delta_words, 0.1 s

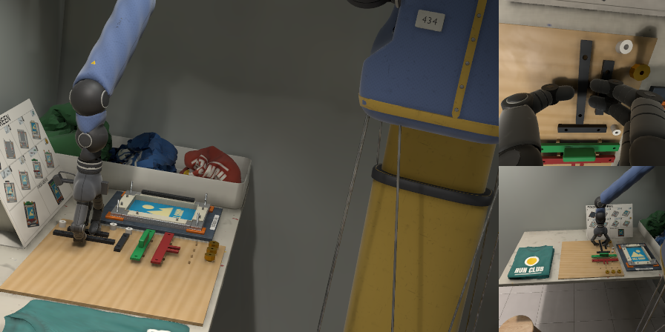R -302 786 1853, 1 100 5, 7 -5 100, 23, tips 0 -23 159, 15 22 160, -15 22 160. Camera 803, 4 28 96, 99 -15 0

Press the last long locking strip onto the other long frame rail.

R right 0 tipaway 0t500500500i500500500m500500500
